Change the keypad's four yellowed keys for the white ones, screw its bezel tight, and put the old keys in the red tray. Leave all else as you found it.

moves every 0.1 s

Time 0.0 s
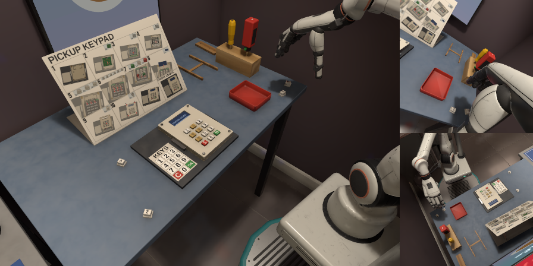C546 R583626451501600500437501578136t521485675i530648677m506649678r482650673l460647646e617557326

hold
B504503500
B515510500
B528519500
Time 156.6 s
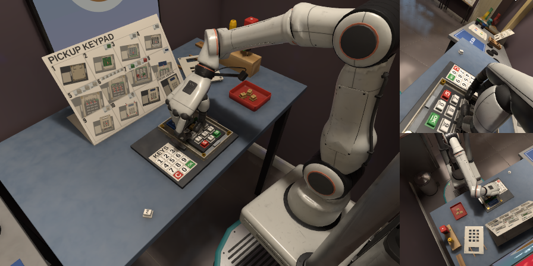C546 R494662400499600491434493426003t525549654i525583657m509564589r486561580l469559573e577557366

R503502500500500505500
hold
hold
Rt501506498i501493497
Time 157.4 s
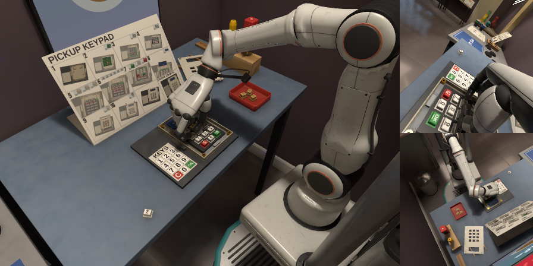C546 R495662400496600492434491426003t524549653i525585658m509564589r486561580l469559573e578556365

hold
R501500500t500497501
R501498500t500497502
R501495500t500495502i500502500
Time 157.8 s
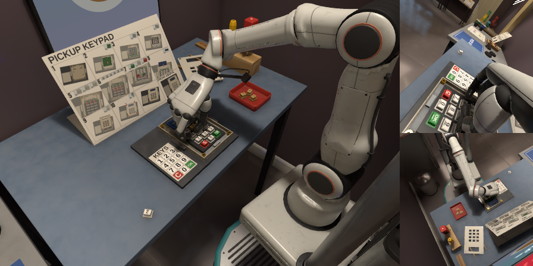C546 R495661400496600492434491426006t524547654i525586658m509564589r486561580l469559573e578556365

R500490502t500493502i499503500
R498486504t500497500i499504499m500499505r500499502l501498503
R497485505i500502499m500499508r500495505l501497504
R497485505t500502500i500500499m500499508r500497509l501498508
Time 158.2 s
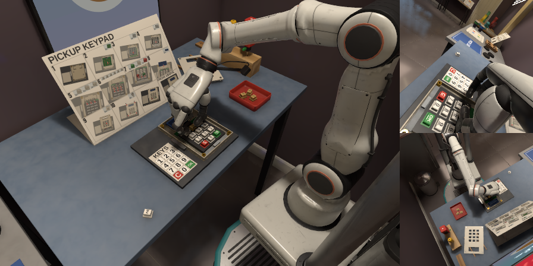C546 R494656402496600492434491426012t524543654i525590657m509563595r486557584l469557576e579556364

R498486505t500501500m499500509r500499505l501499507
R498486504m499499508r500500503l501499505
R499491503m500499505r500500503l501499503
Rm500500503l500500503
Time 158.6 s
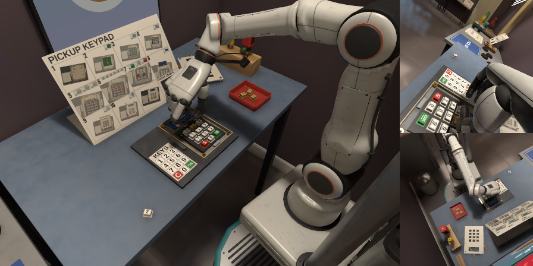C546 R493651403496600492434491426010t524544654i525590657m509561604r486557590l470555583e578556365

Rr500500503
Rr500500503
Rm500500501r500500503
hold
R501500499
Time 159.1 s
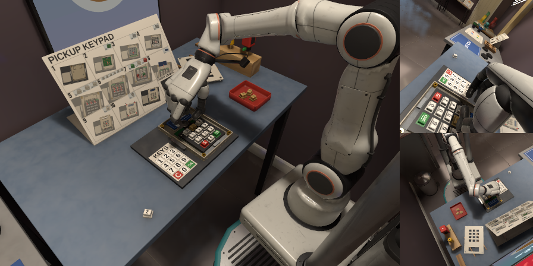C546 R493651403497600491434491426010t524544654i525590657m509561605r486557594l469556584e578556365

hold
R500499499
hold
hold
hold
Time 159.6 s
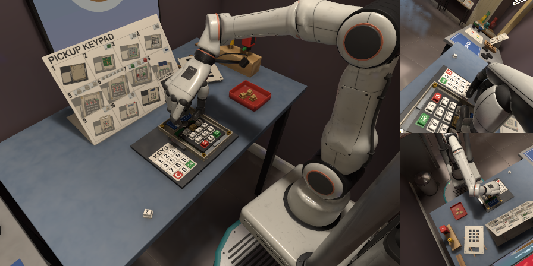C546 R492651403497600491434491426010t524544654i525590657m509561605r486557594l469556584e578556365

R502496501500503500500t500501500i500498499
R503494504501508500500t501506498i501494497m500500498r500500498l501500498
R504496506502514499500t500501499i500498499m500501500r499500500l501500500
R505500508502520499500t501506498i501494498m500500498r500501498l501500498
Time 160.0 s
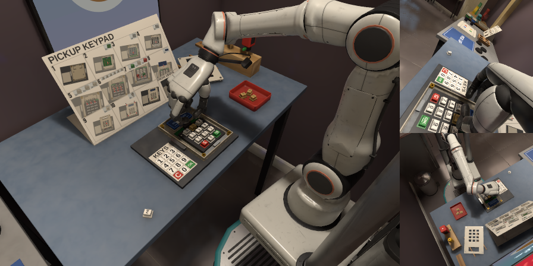C546 R493650405497600493423493437006t525547653i525586655m509562604r486557593l470556584e581556362

R506504509503526498500t500499501i500501501m500500502r500500501l500499501
R506506509504529498500t500502500i500498500m499500500r500500499l500499500
R504507507504527498500t499497502i499502502m500501502r500500501l500500501
R503507506503523498500r500500501
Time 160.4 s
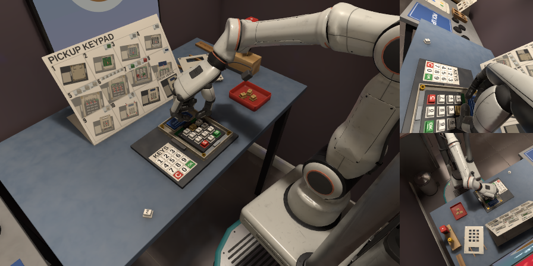C546 R495653409499600498404499471005t525548654i525586656m509562604r486557593l470555584e589555352

R503509504502516499500
R502511502502509500500m500500501
R501508501502504500500
hold
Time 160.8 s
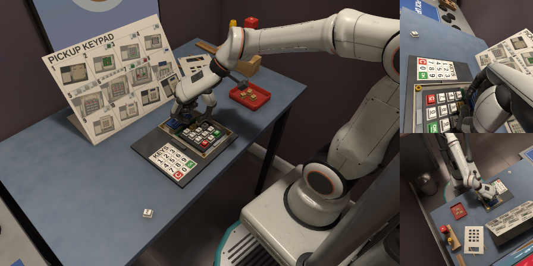C546 R495657410500600500401500484007t524546655i525587657m509562605r486557594l470556584e592555349

R501499500
hold
R501500500
R500506500
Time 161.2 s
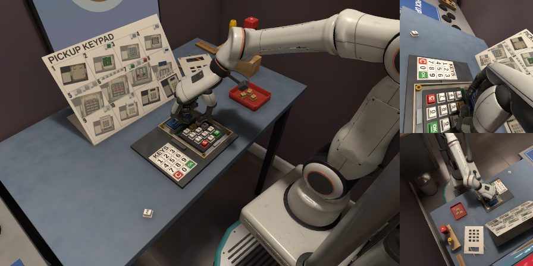C546 R496657410500600500401500484007t524546655i525587657m509562605r486557594l470556584e592555349

R499511500
R499511500
R500508500
R501506500500500500500
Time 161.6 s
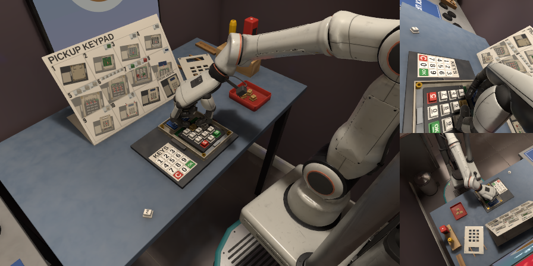C546 R495662410500600500401500484007t524546655i525587657m509562605r486557594l470556584e591555351

R501505500
hold
hold
Rt500503500i500497500
Rt500505500i501495500
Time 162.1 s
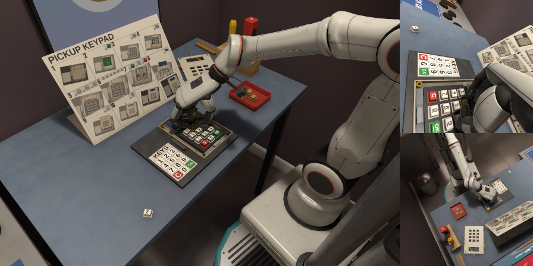C546 R495662410500600500401500484005t524548654i525586657m509562605r486557594l470556584e590555351

Ri501495500
Rt500501499i500498498m500500499
Rt501503498i501496497m500500496r500501497l501500497
Rt501504497i501495497m500499495r500500496l501501496
Rm500500495r500500496
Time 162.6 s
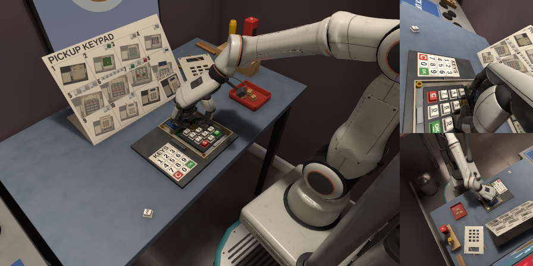C546 R495662410500600500401500484005t524547654i525586657m509562602r486557591l470556582e590555351

R501498499m500500495r500500496l501501496
R501496499m500500495r500500496
R501494500m500500496r500501496l500501497
R501493500m500500496r500501496l500501497
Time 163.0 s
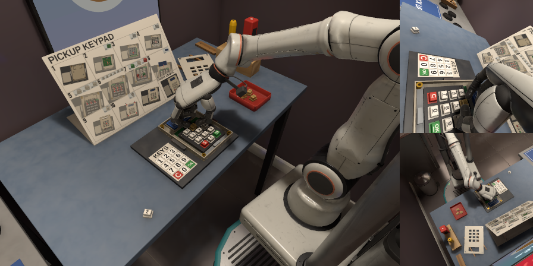C546 R495661410500600500401500484005t524547654i525586657m509562596r486557586l470557578e591555351

R501491500m500500496r500501496l500501497
R500490500m500500496r499501496l500501497
hold
R501498500m500501497r499501497l500501498
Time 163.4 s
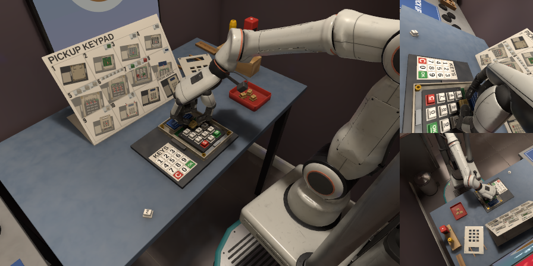C546 R495658410500600500401500484005t524547654i525586657m509562591r486558582l469559574e592555350

hold
Rm500502498r500502498
R501499500
R503493502
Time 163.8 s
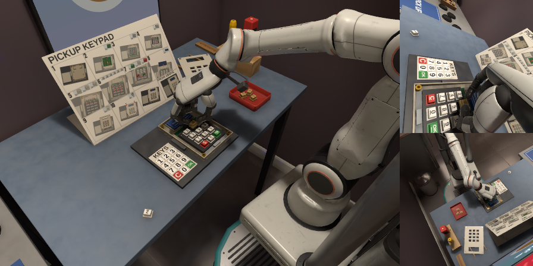C546 R495658410500600500401500484006t524547654i525586657m509564589r486560580l469559573e592555350

R506486506500501500500
R517486514500504500500
R529489523500507500500
R539492532500511500500
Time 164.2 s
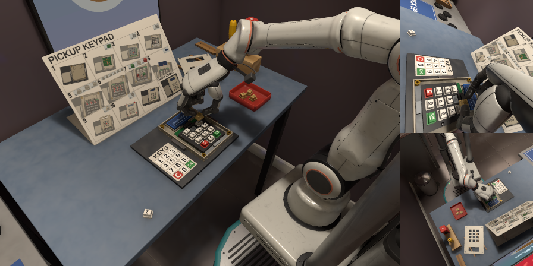C546 R502653416499600500401499489006t524547654i525586657m509564589r486560580l469559573e594556346

R544494538499515499500
R548497541499517499500
R549499541500519498500
R550500541501520498500
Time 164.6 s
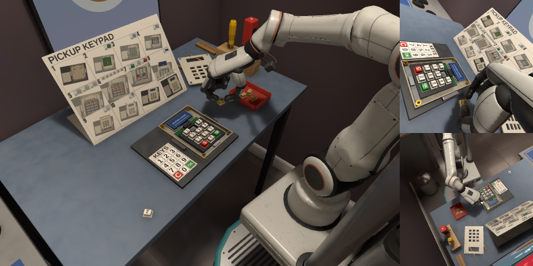C546 R522651433499600499401499514006t524547654i525586657m509564589r486560580l469559573e592556342

R549501541501520498500
R549503541501519498500
R549505541501518498500
R545507537501515498500
